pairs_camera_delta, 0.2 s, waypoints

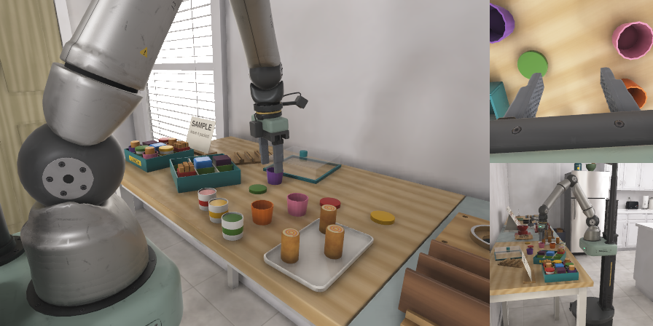R 67 1 751, 9 94 34, 37 29 -88, 64. Base. Camera 339, -1 -95 -31

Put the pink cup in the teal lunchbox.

position x=+31 y=+22 z=-36 rotation rx=-1.1 ry=-0.7 rz=+2.3 | base forward=+0 left=+0 turn_left=+0.0
